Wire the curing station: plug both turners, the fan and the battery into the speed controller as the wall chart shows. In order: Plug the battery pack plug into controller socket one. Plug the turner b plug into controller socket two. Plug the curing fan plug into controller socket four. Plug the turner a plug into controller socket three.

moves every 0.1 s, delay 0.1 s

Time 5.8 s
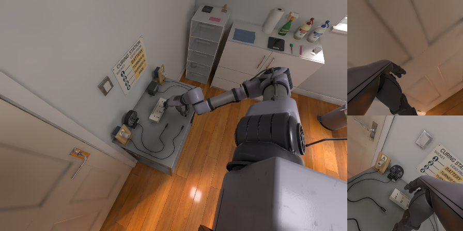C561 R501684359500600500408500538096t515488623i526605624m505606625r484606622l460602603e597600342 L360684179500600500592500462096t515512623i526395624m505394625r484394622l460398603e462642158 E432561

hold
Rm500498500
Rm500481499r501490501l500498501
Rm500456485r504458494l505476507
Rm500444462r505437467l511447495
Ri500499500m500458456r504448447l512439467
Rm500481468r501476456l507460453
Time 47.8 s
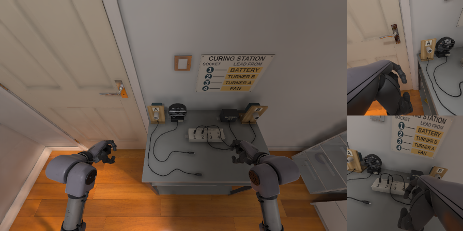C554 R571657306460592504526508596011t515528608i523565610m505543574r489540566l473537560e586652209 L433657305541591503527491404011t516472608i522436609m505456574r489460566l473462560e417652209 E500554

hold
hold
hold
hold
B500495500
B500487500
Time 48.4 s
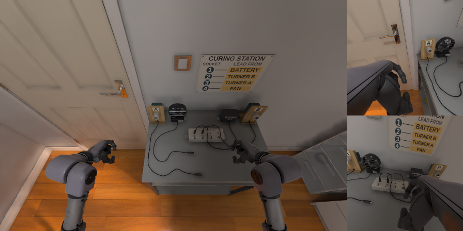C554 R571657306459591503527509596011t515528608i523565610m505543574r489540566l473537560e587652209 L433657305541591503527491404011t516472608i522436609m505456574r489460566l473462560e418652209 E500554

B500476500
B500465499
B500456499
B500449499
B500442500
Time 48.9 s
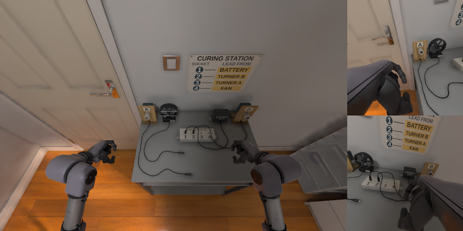C554 R575655306459591503527509596011t515528608i523565610m505543574r489540566l473537560e591650210 L437655306541591503527491404011t516472608i522436609m505456574r489460566l473462560e422650210 E500554

B500437500
B500434499
B500431499
B500431499
B500432499
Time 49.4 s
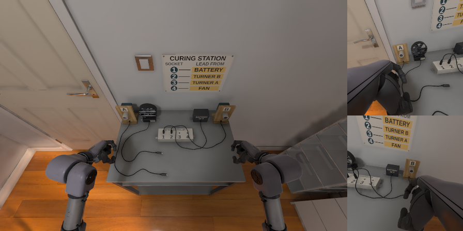C554 R576657304459591503527509596011t515528608i523565610m505543574r489540566l473537560e591652208 L438657305541591503526491404011t516472608i522436609m505456574r489460566l473462560e422652209 E500554

B500433499
B501438499
B501444499
B500450500
B500457500
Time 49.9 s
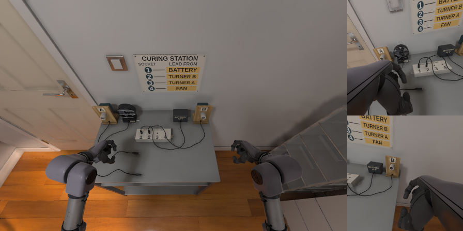C554 R574657307459591503527509596011t515528608i523565610m505543574r489540566l473537560e590652211 L436656307541591503527491404011t516472608i522436609m505456574r489460566l473462560e421652210 E500554

B500467500
B500477499
B500486500
hold
hold
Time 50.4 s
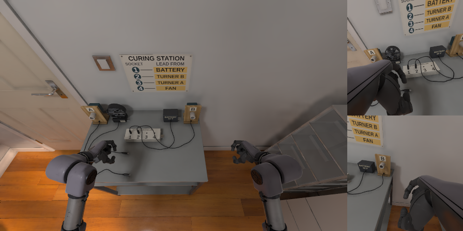C554 R571655305459591503527509596011t515528608i523565610m505543574r489540566l473537560e586651209 L433655305541591503526491404011t516472608i522436609m505456574r489460566l473462560e417651209 E500554

hold
hold
hold
L495509507500501500500
L490518514500502500500
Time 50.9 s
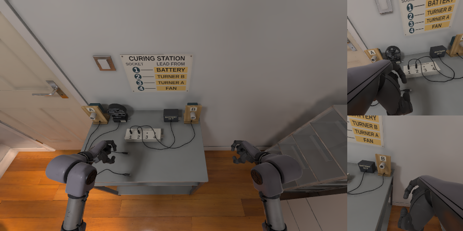C554 R571655305459591503527509596011t515528608i523565610m505543574r489540566l473537560e586651209 L432657306541591502526491404011t516472608i522436609m505456574r489460566l473462560e416651210 E500554

L485528521500502500500
L482535525500503500500
L481542527501503500500
L481545526501503500500
L485543520
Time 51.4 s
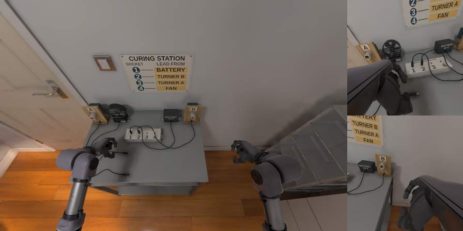C554 R571656305459591503527509596011t515528608i523565610m505543574r489540566l473537560e586651209 L423676319541591500520491402011t516472608i522436609m505456574r489460566l473462560e414649216 E500554

L489539515500501501500
L494531509501501501500
L498523504
L500512501
hold
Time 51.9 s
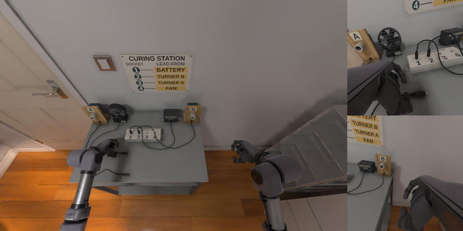C554 R571656305459591503527509596011t515528608i523565610m505543574r489540566l473537560e586651209 L419690324541591500518491402011t516472608i522436609m505456574r489460566l473462560e416649219 E500554

hold
hold
L506503499
L513507499
L516512499
L514516499
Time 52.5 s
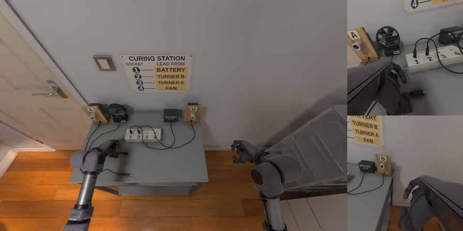C554 R571656305459591503527509596011t515528608i523565610m505543574r489540566l473537560e586651209 L423692323541591500518492402011t516472608i522436609m505456574r489460566l473462560e421651219 E500554

L509517499
L505515499
L502512499
L501509500
hold
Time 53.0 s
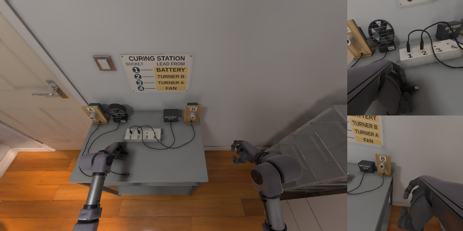C554 R571655305459591503527509596011t515528608i523565610m505543574r489540566l473537560e586651209 L427700323541591500518491402011t516472608i522436609m505456574r489460566l473462560e425652219 E500554

hold
Li500499501
hold
Lt500499501i500501501
Lt500496500i500504500
Lt500495500i500505500
Li500505500
Li500505500
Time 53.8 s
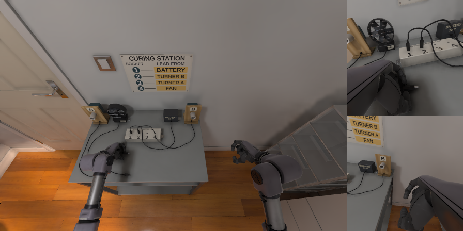C554 R571656305459591503527509596011t515528608i523565610m505543574r489540566l473537560e586651209 L427701323541591500519492402005t516468608i522440609m505456574r489460566l473462560e425652219 E500554

Lt500498500i500505500
Lt500498500i500505500
Lt500499499i500503498
Lt501492496i500508495m500500497r500500497l500500498
Lt502486493i499512491
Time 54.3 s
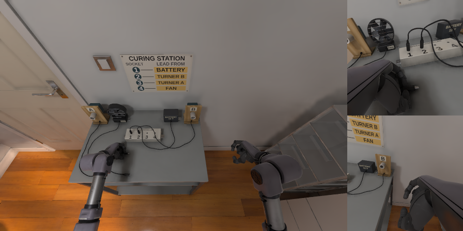C554 R571656305459591503527509596011t515528608i523565610m505543574r489540566l473537560e586651209 L427701323541591500519492402002t516467608i522444610m505456574r489460566l473462560e425652219 E500554

Lt501487494i499511493m500500497r500500497l500500497
Lt501491497i499508496m500500497r500500497
Lt501493498i499506498m500500497r500500497l500500498
Lm500500497r500500497l500500498
Lm500500497r500500497l500500498
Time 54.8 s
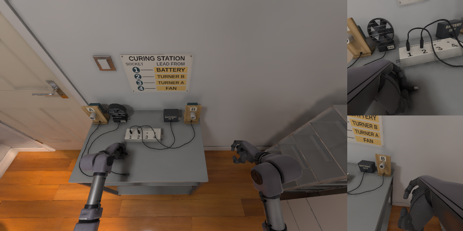C554 R571655305459591503527509596011t515528608i523565610m505543574r489540566l473537560e586651209 L427701323541591500519492402000t515466608i522444609m505456569r489460561l473462556e425652219 E500554

L500500500t502492496i499508495m500500497l500500498
L501494501502503502500t502490495i499510494m500500497r500499497l500499498
L503486502504506504500t502493497i499507496m500500497l500499498
L506480505506510506500l500499498
L509479507508513507500m500499498r500499499l500499498
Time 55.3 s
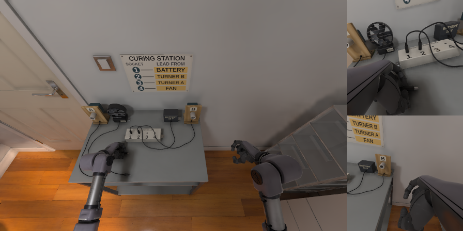C554 R571655305459591503527509596011t515528608i523565610m505543574r489540566l473537560e586651209 L427697324537593501513496401000t514466608i522445609m505456564r488459557l473462553e425652219 E500554

L514479509511516508500
L518479511513518510500
L521481512513520511500r500499499l500499499
L523482512514521512500
L524486511514521512500t503492497
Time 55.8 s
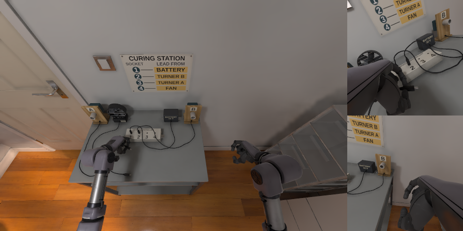C554 R571655305459591503527509596011t515528608i523565610m505543574r489540566l473537560e586651209 L436686330522597512479517404001t515466608i522445609m505455563r488458556l472460551e431653221 E500554

L526486510514522512500t503491496i499509495
L525488510514521512500t503489495i499510494
L526489510514521512500t503487494i499512493
L526491509514521511500t503486493i499513492
L527491508514522511500t503484492i499514491
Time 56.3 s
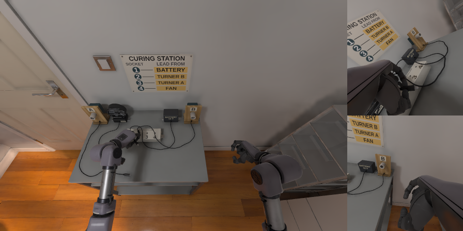C554 R571656305459591503527509596011t515528608i523565610m505543574r489540566l473537560e586651209 L449679336508594532440530426001t515466608i522445609m505455563r488457555l472460550e440653226 E500554

L528492507514522512500
L528493507514521512500
L528494507514521512500
L527495506513520511500
L524496505512518510500
